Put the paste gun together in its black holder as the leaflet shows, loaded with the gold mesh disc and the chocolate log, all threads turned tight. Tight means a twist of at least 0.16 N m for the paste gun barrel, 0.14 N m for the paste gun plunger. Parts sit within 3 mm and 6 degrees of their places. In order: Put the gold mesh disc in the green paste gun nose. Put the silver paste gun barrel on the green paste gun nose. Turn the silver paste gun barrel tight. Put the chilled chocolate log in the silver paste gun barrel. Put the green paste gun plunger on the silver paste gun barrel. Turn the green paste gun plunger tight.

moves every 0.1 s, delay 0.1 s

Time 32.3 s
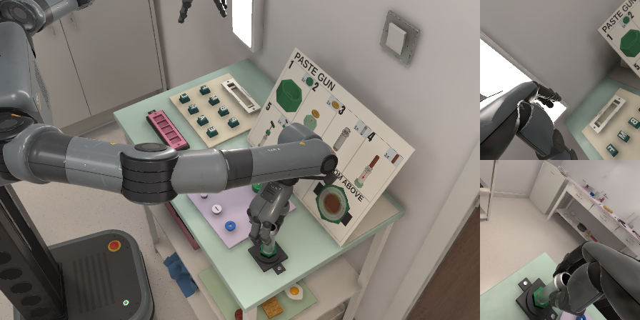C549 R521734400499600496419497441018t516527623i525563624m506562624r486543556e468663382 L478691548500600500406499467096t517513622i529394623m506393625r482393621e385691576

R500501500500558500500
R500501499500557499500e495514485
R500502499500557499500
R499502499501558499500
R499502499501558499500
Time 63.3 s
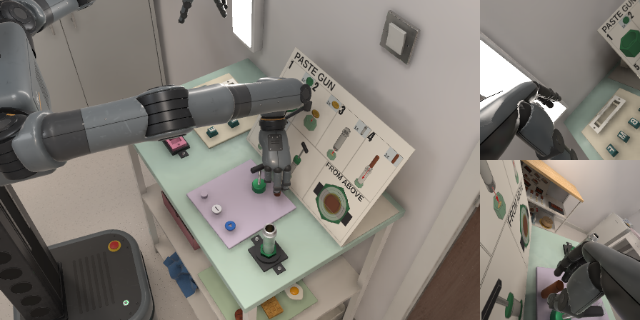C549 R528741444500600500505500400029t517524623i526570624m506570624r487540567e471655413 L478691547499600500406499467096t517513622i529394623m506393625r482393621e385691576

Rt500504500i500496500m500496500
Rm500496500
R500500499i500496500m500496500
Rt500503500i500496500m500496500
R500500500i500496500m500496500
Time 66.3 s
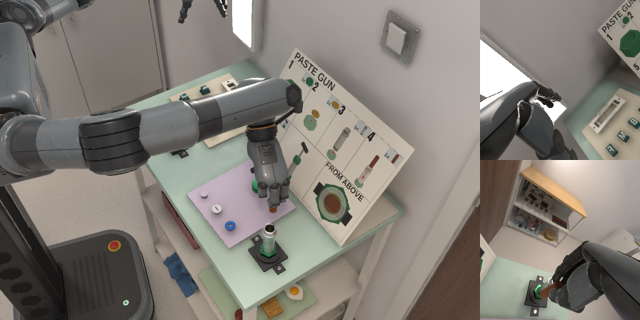C549 R522710407501600501524501403010t517532623i525559625m506558625r486543556e453634371 L478691547499600499405499467096t517513622i529394623m506393625r482393621e385691576

R497503485
R500506494
hold
hold
R499499500
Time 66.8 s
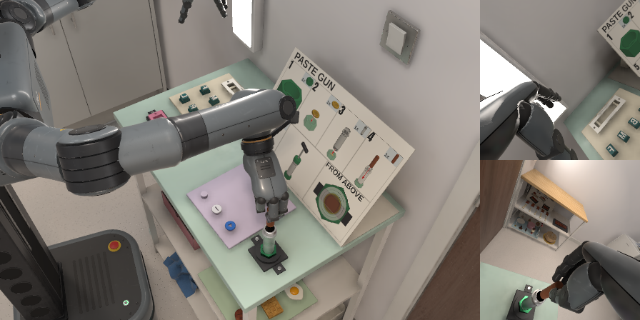C549 R521710401500600500526500404010t517532623i525559625m506558625r486543556e451635368 L478691548499600500406499467096t517513622i529394623m506393625r482393621e385691576

hold
hold
R501505500
R501509500
R500510500499500501500
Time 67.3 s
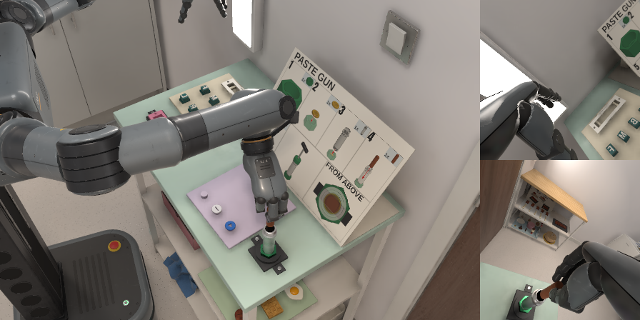C549 R521711401500600500526500403010t517532623i525559625m506558625r486543556e452635368 L478691548499600500406499467096t517513622i529394623m506393625r482393621e385691576

R500510500
R500515500
R500520500
R499522500e505512498
R500519500e505514496
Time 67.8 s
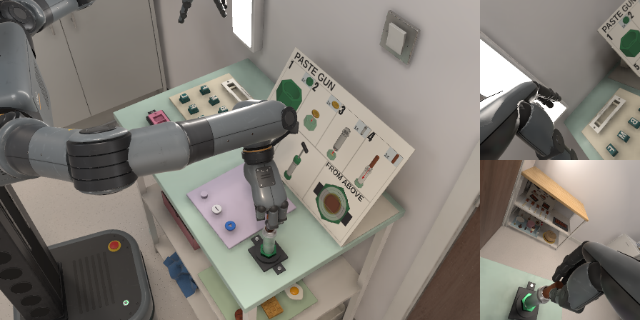C549 R521720401500600499526499403010t517532623i525559625m506558625r486543556e455639370 L478691548499600500406499467096t517513622i529394623m506393625r482393621e385691576

R500511500
hold
hold
hold
R500499500500498500500t500507498m500495498
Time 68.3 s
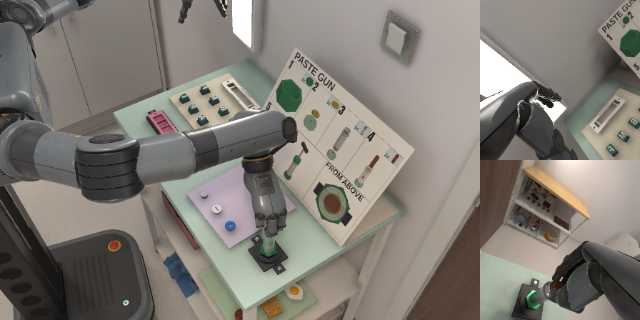C549 R521724401500600499526499403010t517532623i525559625m506558625r486543556e456641369 L478691548499600500406499467096t517513622i529394623m506393625r482393621e385691576

Rt500502499i500499499m500498499
R500499499500498499500t500499500i500501500m500501500
R500499500500497499500t500499500i500502500m500502500
R499498500500497500500t500499500i500502500m500502500
R500497500500498500500t500498500i500503500m500502500
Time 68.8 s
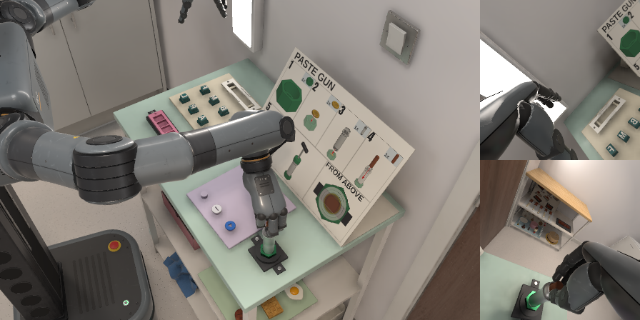C549 R521724401500600499530499405013t517530623i525560624m506560625r486543556e455641368 L478691548499600500406499467096t517513622i529394623m506393625r482393621e385691576

R500498500t500494500i501507500m500507500r500499502
R500499500500499500500t500492500i501509500m500509500r500499505
Rt500495500r500497506
Rr500498506
R500499501r500499505
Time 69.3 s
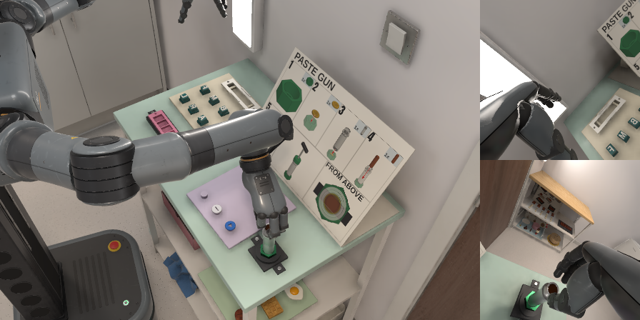C549 R521723401500600499532499405029t517523623i526569624m506569625r487540561e454641368 L478691548499600500406499467096t517513622i529394623m506393625r482393621e385691576

R499493503r500500504
R499489509t500502500i500498500m500498499
R498493522501498500500t500506499m500496499
R497501536501496500500t500501500i500499500m500498500
R496506546500495501500t500507499i500497499m500497499
